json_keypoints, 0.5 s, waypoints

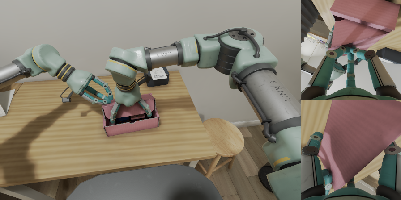R 495 18 898, 21 1 -98, -98 -7 -21, 142, tips 0 -80 148, 70 40 147, -70 41 147. L 516 96 939, -20 -71 -67, 66 41 -63, 0, tips 0 6 147, 6 -5 146, -7 -4 147. Base. Head -8 46. Camera 106 -9 1345, 68 -10 -72, -14 -99 0
{"right": {"points": [470.3, 16.0, 1015.7, 574.5, 23.2, 915.4, 416.4, 12.1, 881.4], "thumb": [0.0, -80.1, 147.5], "index": [70.3, 40.3, 146.8], "middle": [-69.9, 41.4, 146.6]}, "left": {"points": [539.6, 181.4, 1019.5, 522.2, 99.7, 932.7, 509.0, 91.6, 945.3], "thumb": [0.0, 6.0, 146.7], "index": [5.8, -4.6, 146.3], "middle": [-7.3, -4.5, 147.0]}, "base": [0.0, 0.0, 0.000], "head": [-0.137, 0.804]}

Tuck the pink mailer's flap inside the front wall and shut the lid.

{"right": {"points": [443.9, 13.5, 1020.1, 564.5, 21.7, 940.3, 415.0, 12.0, 878.2], "thumb": [0.0, -81.6, 147.0], "index": [70.3, 39.5, 146.8], "middle": [-70.9, 38.4, 146.6]}, "left": {"points": [518.9, 179.7, 1005.1, 511.5, 98.9, 916.0, 496.4, 90.6, 927.2], "thumb": [0.0, 1.4, 144.3], "index": [2.7, -2.6, 144.3], "middle": [-1.6, -0.8, 143.8]}, "base": [0.0, 0.2, 0.000]}
